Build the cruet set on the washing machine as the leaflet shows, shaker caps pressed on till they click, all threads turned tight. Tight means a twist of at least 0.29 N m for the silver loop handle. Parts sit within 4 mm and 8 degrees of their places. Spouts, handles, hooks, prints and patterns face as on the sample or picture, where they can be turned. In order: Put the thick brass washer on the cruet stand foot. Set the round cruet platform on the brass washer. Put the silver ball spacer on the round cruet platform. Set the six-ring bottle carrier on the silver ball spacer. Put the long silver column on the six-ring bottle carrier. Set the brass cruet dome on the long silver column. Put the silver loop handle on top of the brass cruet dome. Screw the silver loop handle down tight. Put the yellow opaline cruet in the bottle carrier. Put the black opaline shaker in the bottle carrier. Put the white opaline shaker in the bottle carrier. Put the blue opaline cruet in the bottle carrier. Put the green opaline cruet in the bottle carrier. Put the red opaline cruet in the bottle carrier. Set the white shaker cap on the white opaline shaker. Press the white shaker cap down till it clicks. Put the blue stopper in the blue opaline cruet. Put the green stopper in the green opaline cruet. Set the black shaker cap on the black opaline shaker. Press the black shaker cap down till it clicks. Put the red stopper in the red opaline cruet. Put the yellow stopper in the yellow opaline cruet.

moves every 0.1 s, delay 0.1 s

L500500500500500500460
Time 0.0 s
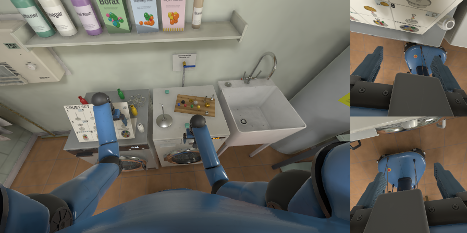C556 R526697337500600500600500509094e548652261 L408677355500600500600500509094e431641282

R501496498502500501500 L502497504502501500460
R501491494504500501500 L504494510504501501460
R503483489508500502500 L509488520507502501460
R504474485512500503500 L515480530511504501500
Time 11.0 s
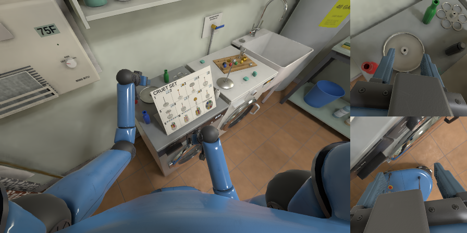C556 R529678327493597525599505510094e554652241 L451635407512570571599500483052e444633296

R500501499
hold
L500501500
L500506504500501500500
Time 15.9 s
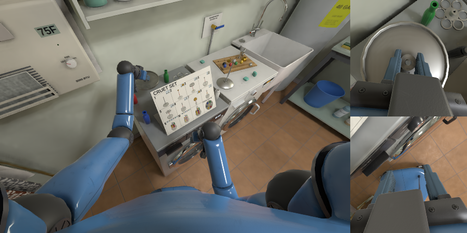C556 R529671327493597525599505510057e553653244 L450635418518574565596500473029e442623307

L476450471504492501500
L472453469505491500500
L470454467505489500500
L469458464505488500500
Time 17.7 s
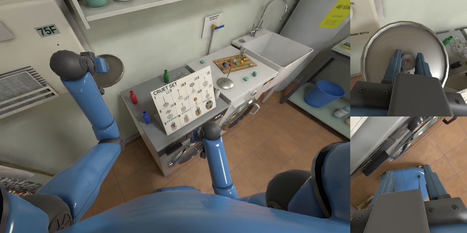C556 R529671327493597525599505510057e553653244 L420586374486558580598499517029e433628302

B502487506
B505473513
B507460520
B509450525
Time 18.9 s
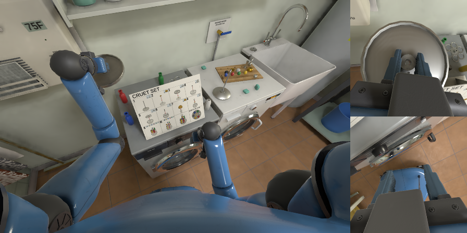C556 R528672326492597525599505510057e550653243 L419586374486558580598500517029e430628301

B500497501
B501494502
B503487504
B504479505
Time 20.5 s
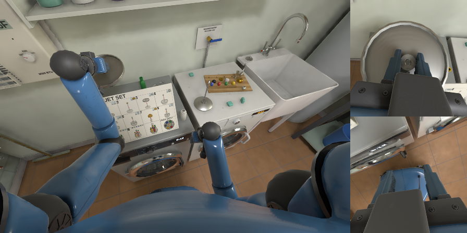C556 R529671327493597525599505510057e550653243 L420586374486558580598499517029e430628301

B515431517
B515430517
B516430518
B516430518
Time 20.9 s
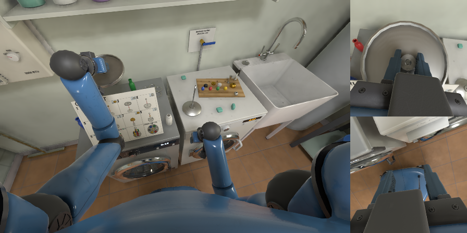C556 R529671327493597525599505510057e549653243 L420586374486558580598499517029e429628301

B516430518
B515430517
B515431517
B515433517
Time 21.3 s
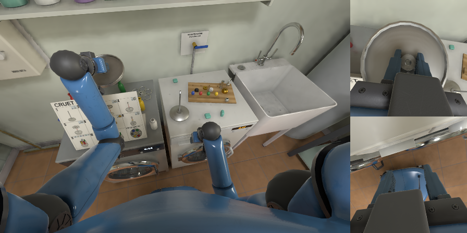C556 R529671327493597525599505510057e549653243 L420586374486558580598499517029e429628301

B515436517
B514438516
L498500500 B513441515
B512444514
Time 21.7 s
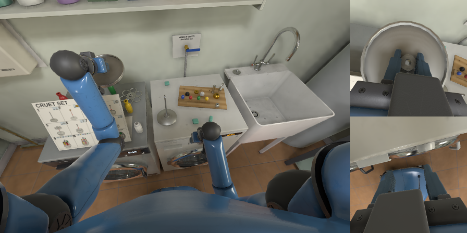C556 R529671327493597525599505510057e549653243 L420586374486558580598500517029e429628301

B511448513
B510451512
B510455511
B509461510
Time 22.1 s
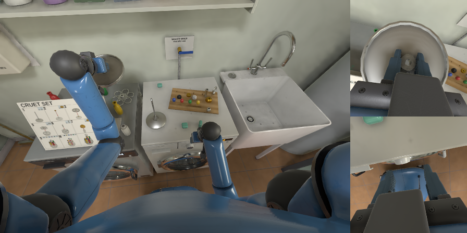C556 R529671327493597525599505510057e550653244 L420586374486558580598500517029e430628301

B508466509
B506471507
B505476506
B504481505
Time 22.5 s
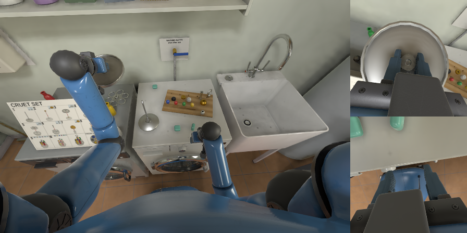C556 R529671326493597525599505510057e551653244 L420586374486558580598500517029e431628301

B502487503
B501493501
hold
hold
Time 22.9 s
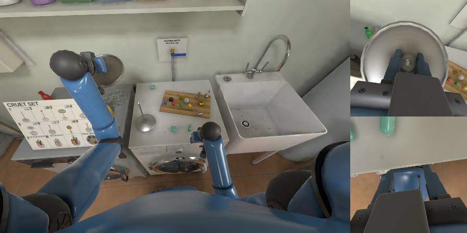C556 R529671327493597525599505510057e552653244 L419586374486558580598500517029e432628302

hold
hold
hold
hold
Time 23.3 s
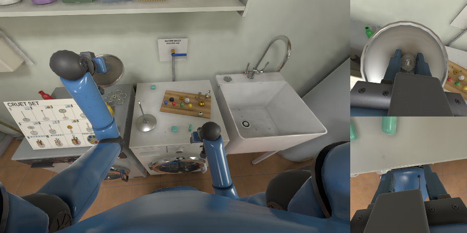C556 R529671327493597525599505510057e553653245 L420586374486558580598499517029e433628302

hold
hold
hold
R497499507501498500500
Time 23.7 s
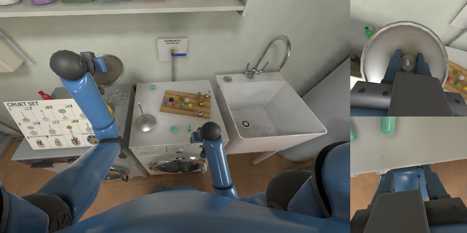C556 R529671327493597525599505510057e553653244 L420586374486558580598499517029e432628302

R494498516501496501500
R490497528502493502500
R486495540504490503500
R482491549505488504500
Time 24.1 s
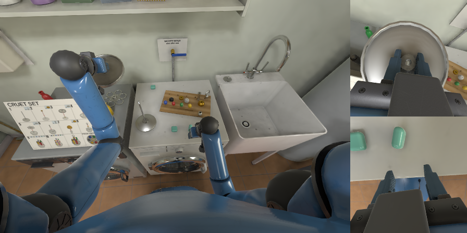C556 R525670336489596527598507518057e551653251 L420586374486558580598499517029e432628302

R481487554506487504500
R483485556507487504500
R484485557508486504500
R485488558509486503500
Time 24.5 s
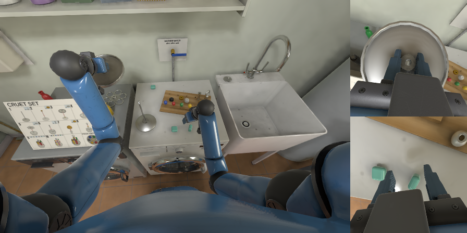C556 R517665360477592532592510538057e547650270 L420586374486558580598499517029e433628302

R486491559509487503500
R487496560510488504500
R489500560511489504500
R492504556511490503500
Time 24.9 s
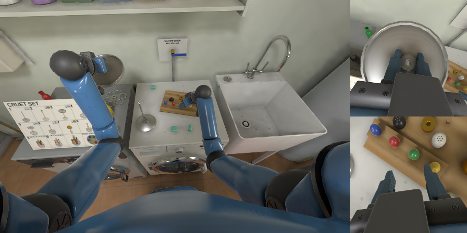C556 R511663386465586538582508556057e544644289 L420586374486558580598499517029e433628302

R495506552510491503500
R499506544509494503500
R501505535508496502500
R501503524507498501500
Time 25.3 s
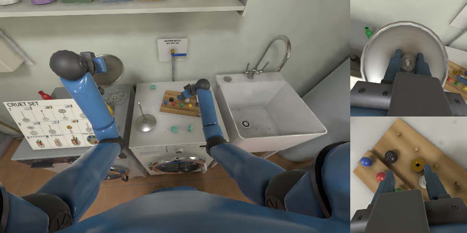C556 R509665408457579545575503567057e544636303 L420586374486558580598499517029e432628302

R501502515505499501500
R501501507
hold
hold
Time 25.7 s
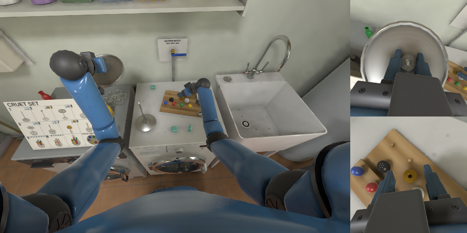C556 R509666414455575548573500568057e545632307 L420586374486558580598499517029e432628302

hold
R498507500
R496514501
R496519502
R496521503
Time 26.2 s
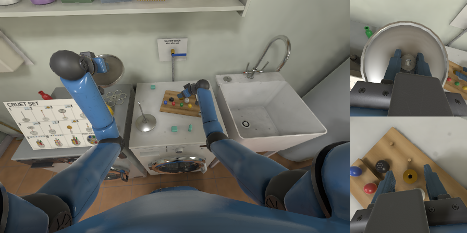C556 R508669414455575548573500568057e544632307 L420586374486558580598499517029e432628302

R496517502500500499500
R498511501500500499460
R500505500500500500460
R500501500500500500460
